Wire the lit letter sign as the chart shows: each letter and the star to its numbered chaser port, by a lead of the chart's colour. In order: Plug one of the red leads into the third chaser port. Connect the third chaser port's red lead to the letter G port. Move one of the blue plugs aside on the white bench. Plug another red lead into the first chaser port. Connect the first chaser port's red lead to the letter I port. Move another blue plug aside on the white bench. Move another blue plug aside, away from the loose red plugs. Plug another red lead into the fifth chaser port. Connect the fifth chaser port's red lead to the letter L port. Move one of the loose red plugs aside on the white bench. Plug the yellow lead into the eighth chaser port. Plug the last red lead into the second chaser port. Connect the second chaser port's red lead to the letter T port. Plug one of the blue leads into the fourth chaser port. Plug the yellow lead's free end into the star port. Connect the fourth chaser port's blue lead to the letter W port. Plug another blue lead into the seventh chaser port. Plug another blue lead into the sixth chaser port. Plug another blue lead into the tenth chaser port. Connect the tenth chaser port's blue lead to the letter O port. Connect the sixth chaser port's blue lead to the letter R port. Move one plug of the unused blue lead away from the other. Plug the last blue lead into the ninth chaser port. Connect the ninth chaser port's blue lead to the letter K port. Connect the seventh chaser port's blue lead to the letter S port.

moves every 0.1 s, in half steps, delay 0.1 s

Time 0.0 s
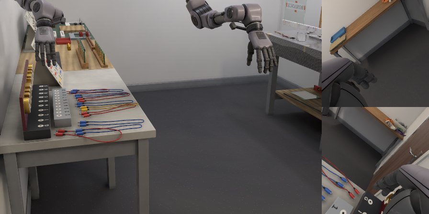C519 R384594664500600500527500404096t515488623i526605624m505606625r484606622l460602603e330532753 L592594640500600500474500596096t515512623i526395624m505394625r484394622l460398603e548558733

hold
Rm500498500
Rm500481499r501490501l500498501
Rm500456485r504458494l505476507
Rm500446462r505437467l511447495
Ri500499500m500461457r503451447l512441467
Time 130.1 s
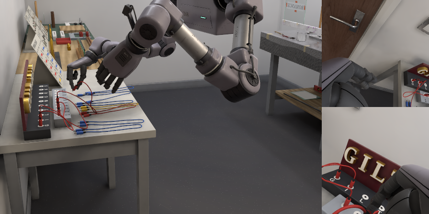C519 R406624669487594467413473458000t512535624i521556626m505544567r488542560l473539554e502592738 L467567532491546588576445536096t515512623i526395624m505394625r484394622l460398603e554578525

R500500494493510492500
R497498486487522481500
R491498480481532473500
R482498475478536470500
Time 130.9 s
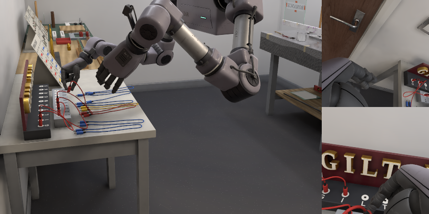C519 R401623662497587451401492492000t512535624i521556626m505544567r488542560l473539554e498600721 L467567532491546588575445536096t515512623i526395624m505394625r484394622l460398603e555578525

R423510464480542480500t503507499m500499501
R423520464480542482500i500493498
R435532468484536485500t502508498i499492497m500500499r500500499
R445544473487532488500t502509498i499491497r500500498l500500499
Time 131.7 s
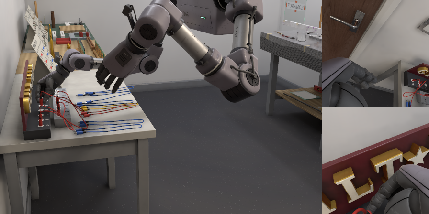C519 R374635649488573433411522541000t511536625i521556626m505545566r488542558l472539553e482602692 L467567532491546588576445536096t515512623i526395624m505394625r484394622l460398603e555578525

R498522501t503507498i499492497l500500499
Rt503505499i500494498r500499501l500499500
Rm500500502l500499501
Rr500499502
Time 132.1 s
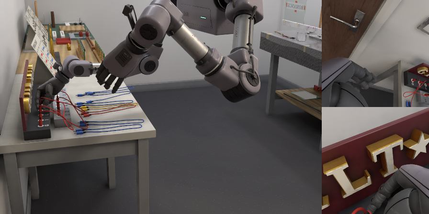C519 R373640649487573432412523542000t512536625i521556626m505544565r488542558l472539552e482602691 L467567532491546588576445536096t515512623i526395624m505394625r484394622l460398603e555578525

Rt502506498l500500501
hold
R501500502
R499500503
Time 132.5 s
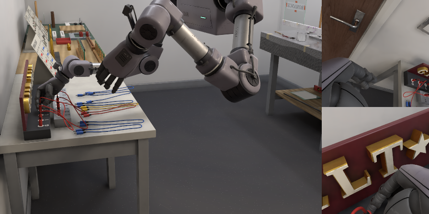C519 R373640649486573433412522542000t512535625i521556626m505544567r488541560l473539554e482602691 L467567532491546588576445536096t515512623i526395624m505394625r484394622l460398603e555578525

R499500503
hold
hold
hold
R498504501498502494500t502508498i499493497
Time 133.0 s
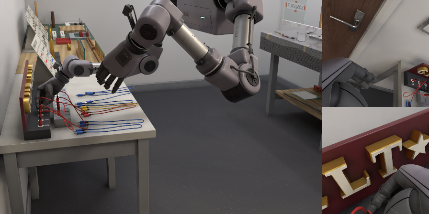C519 R373640649486573433412522542000t512535624i521556626m505544567r488541560l473539554e482602691 L467567532491546588576445536096t515512623i526395624m505394625r484394622l460398603e555578525

R496508501498502490500t502509498i499492497m500500499r500500499
R496510501499500492500l500500499
R500510500t503509498m500500498r500501498
R502510499l500501499
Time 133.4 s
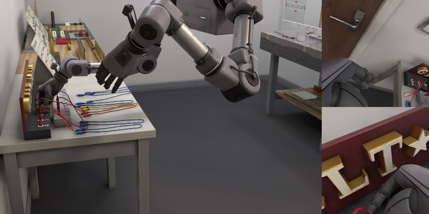C519 R373642649490573432414527542000t511536625i521556626m505544566r488541559l473539553e480601691 L467567532491546588576445536096t515512623i526395624m505394625r484394622l460398603e555578525

R500508500
R500508500
R501508502
R504510500
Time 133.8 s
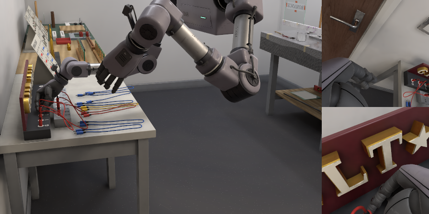C519 R373643649490573432413527542000t512536625i521556626m505544565r488542558l472540553e480601691 L467567532491546588576445536096t515512623i526395624m505394625r484394622l460398603e555578525

R504512500t503510497i499490496m500500499r500500499l500500499
Rt503512496i499488495
Rt503513496i499487495m500501498
Rt503516495i499487495r500501499
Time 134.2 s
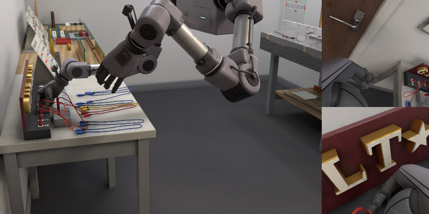C519 R373644649489572432413527542000t512535625i521555625m505544564r488542557l472540552e480601691 L467567532491546588576445536096t515512623i526395624m505394625r484394622l460398603e555578525

Rt504517494i499485494l500501499
Rt503514496i499488496
R503506501t501504499i500496499r500499500l500499500
R502504499t500499500i500500499r500499501l500499501
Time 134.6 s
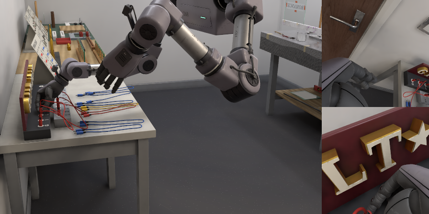C519 R373644649489572432413527542000t511536624i521556626m505545563r488543556l472541551e480601691 L467567532491546588576445536096t515512623i526395624m505394625r484394622l460398603e555578525

R502498499i500501500
R502488499500500500500t501499500i500501500
R501476497502500506500t501499500i500501500
R500470496503500509500t500497500i500502499
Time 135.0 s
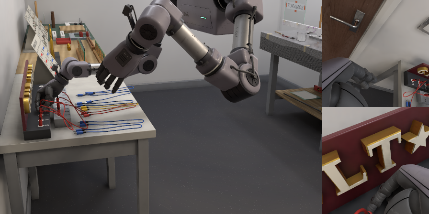C519 R373642649489573432413527542003t511534625i521558626m505545563r488542557l472540552e480601691 L467567532491546588576445536096t515512623i526395624m505394625r484394622l460398603e555578525

R502480493t500496500i500503500
Rt501497500i500502500m500499502r500500501l500500501
R500498500t502500500i500501500m500499505r500499504l500499504
Rt503502500m500500506r500498506l500499505
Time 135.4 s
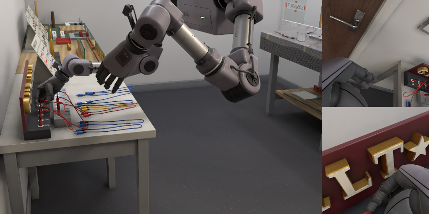C519 R374639648487573433412523543007t511530625i522560626m505545563r488542557l472540552e482602691 L467567532491546588576445536096t515512623i526395624m505394625r484394622l460398603e555578525

Rt503504500i500498500m500499509r500498508l500498506
Rt502506500i500496500
R501500504501500502500t501503500i500499500
Rt501511497i499491497m500500499r500500499l500500499
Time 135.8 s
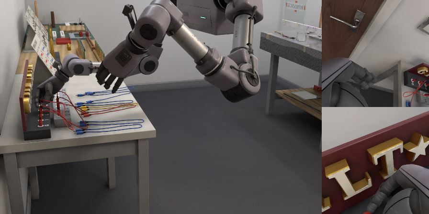C519 R374639649487573433412523542001t515535625i521558626m505543574r489540566l473537559e482602691 L467567532491546588576445536096t515512623i526395624m505394625r484394622l460398603e555578525

Rt500502500i500499500m500500501r500500499l500500501
R499506498t501505498i500496498m500501500l500501500
R501512497t501513495i499488495m500500498r500501498l500501498
R504518499t502518493i499484493m500500497r500500497
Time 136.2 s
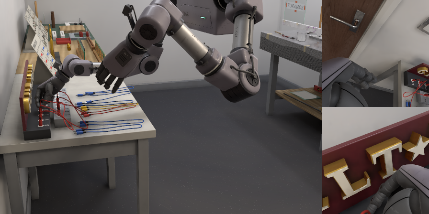C519 R374639649486573433412522543000t515538624i521556625m505544574r489540565l473538559e482602691 L467567532491546588576445536096t515512623i526395624m505394625r484394622l460398603e555578525

R506522500t502520492i498482492m500500497r500500497l500500498
R509526501t503521491i499482491m500500497r500500497l500500498
R511528502t503520492i499483492m500500497r500500497l500500498
R511526500t503519493i499484493m500500497r500500497l500500498
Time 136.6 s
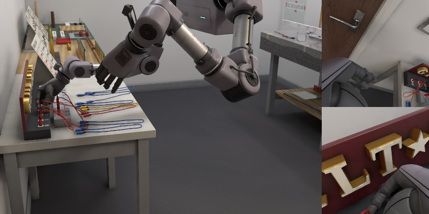C519 R374641649485573433412521542000t514539623i521553624m505544569r489540561l473538556e483602691 L467567532491546588576445536096t515512623i526395624m505394625r484394622l460398603e555578525

R511528502t503518493i499485493m500500497r500501497l500500498
R511528502t502517493i499486493m500500497r500501497l500501498
R511528502t502516494i499487494m500500497l500501498
Rt502515495i499488495m500500497r500501498l500501498
Rt502518494i499486494m500501498l500501498
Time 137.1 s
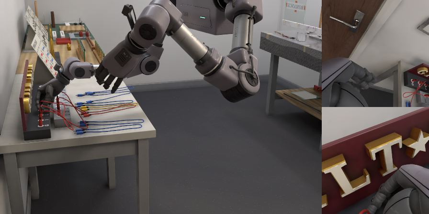C519 R373641649485572432412521542000t515538624i521553624m505544565r488541557l473539553e483603691 L467567532491546588576445536096t515512623i526395624m505394625r484394622l460398603e555578525

R511526502t502518493
R506514500t501512496i499492496m500500502r500500502l500500501
R503500501t500500499i500502500m500499507r500499505l501498505
R504490511t500492500i501510501m500499508r500497507l500499506
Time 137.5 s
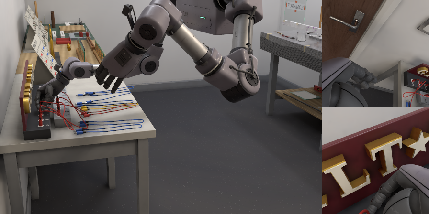C519 R373641649485572432412521542000t515538624i521553624m505545563r488542556l472540551e483602691 L467567532491546588576445536096t515512623i526395624m505394625r484394622l460398603e555578525

R506476523502496499500t500490501i501510502m500500506r500498507l500499505
R506454528505490502500t500491501i501508501m500500505r500500505l500499504
R505438524508480505500t500496501
R513442519514466510500t500499500i500501500
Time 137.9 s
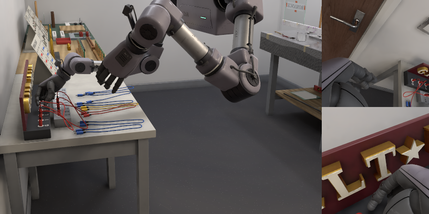C519 R374638652487573433411522541008t515530624i522563626m505544572r489540564l473538558e483602695 L467567532491546588575445536096t515512623i526395624m505394625r484394622l460398603e554578525

R526454518520454514500i500499500r500500501
R537472518521448518500i500499500
R543486518520446520500
R546496521521446522500
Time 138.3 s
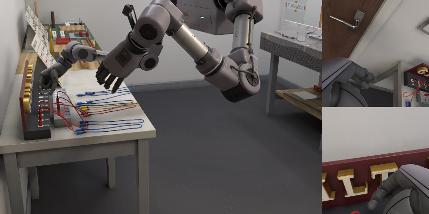C519 R380627657498582442401508514010t515529624i522564625m505543574r489540566l473537560e482600706 L467567532491546588576445536096t515512623i526395624m505394625r484394622l460398603e555578525

R549502523520446525500
R551504524519446527500
R556502526517446530500
R561500527517450530500
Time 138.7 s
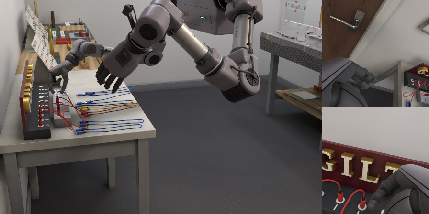C519 R390627662503590456404491475010t515529624i522564625m505543574r489540566l473537560e487598720 L467567532491546588576445536096t515512623i526395624m505394625r484394622l460398603e555578525

R566500529516452532500
R571498531515454535500
R573496537515456535500
R575496536515456535500
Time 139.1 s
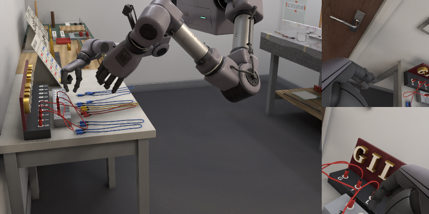C519 R403626668494594467422475442010t515529624i522564625m505543574r489540566l473537560e495590739 L467567532491546588576445536096t515512623i526395624m505394625r484394622l460398603e555578525

R573500535514458538500
R566510529513458540500
R558522524513458542500
R542534516513460542500
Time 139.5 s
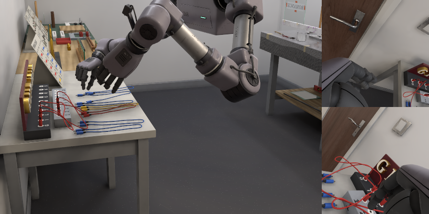C519 R418627675476594474453465419010t515529624i522564625m505543574r489540566l473537560e501572758 L467567532491546588576445536096t515512623i526395624m505394625r484394622l460398603e555578525

R532544512512460545500
R518550508512464545500
R508554505511468543500
R500556500511470541500
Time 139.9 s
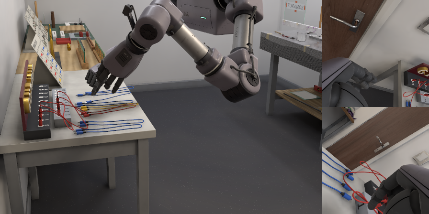C519 R424633678457586473484463408010t515529624i522564625m505543574r489540566l473537560e504568761 L467567532491546588575445536096t515512623i526395624m505394625r484394622l460398603e555578525

R488552496510472539500
R474546493510478533500
R464536488506484523500
R461526487503490514500
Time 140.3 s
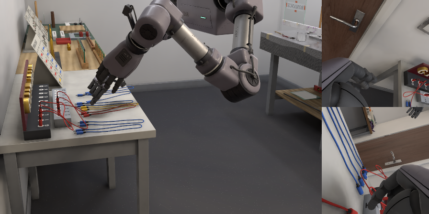C519 R421645677438572469515472405010t515529624i522564625m505543574r489540566l473537560e504576755 L467567532491546588575445536096t515512623i526395624m505394625r484394622l460398603e554578525

R462516490503494508500
R475508494
hold
hold
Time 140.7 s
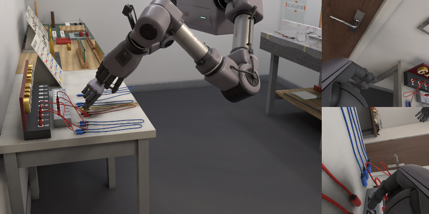C519 R414649675435568467522475406010t515529624i522564625m505543574r489540566l473537560e502584748 L467567532491546588576445536096t515512623i526395624m505394625r484394622l460398603e554578525

hold
R499510503
R499522503
R501528502
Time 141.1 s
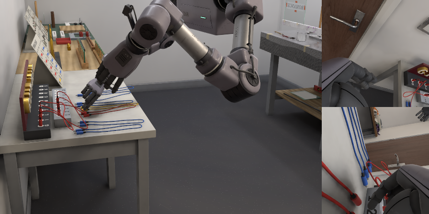C519 R414650675435568467522475406010t515529624i522564625m505543574r489540566l473537560e502584747 L467567532491546588576445536096t515512623i526395624m505394625r484394622l460398603e555578525

R502526499
R502522499
R500518500
hold
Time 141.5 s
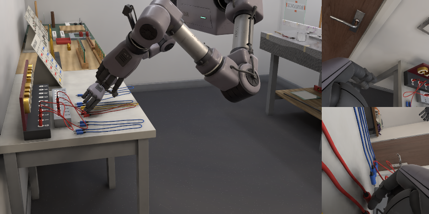C519 R414655675435568467522475406010t515529624i522564625m505543574r489540566l473537560e502587744 L467567532491546588575445536096t515512623i526395624m505394625r484394622l460398603e555578525

R500508500499500498500
Rt504497501
Rt505496502
Ri500499500
